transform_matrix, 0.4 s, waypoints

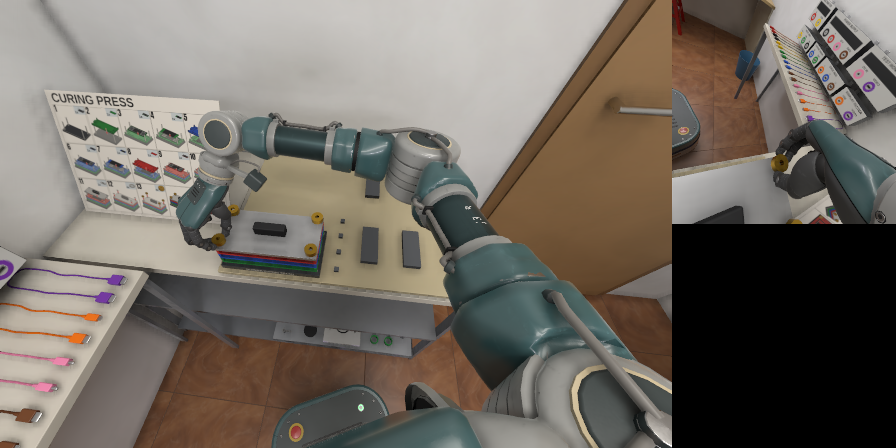R 488 124 110, 1 0 -100, -44 90 0, 18, tips 12 31 124, 24 65 125, 6 64 125, -9 40 61, -21 40 55. Base. Head -17 53. Camera 126 -23 568, 57 -17 -80, -29 -96 0
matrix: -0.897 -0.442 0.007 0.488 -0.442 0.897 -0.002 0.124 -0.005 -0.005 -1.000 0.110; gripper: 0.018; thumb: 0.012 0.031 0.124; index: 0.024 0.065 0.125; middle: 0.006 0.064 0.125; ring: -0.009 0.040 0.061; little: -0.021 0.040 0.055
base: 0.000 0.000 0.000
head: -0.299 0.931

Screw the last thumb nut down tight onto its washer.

matrix: -0.964 0.265 0.008 0.485 0.265 0.964 0.005 0.123 -0.006 0.007 -1.000 0.111; gripper: 0.004; thumb: 0.018 0.039 0.123; index: 0.023 0.060 0.124; middle: 0.006 0.060 0.123; ring: -0.010 0.041 0.057; little: -0.021 0.041 0.052
head: -0.297 0.931
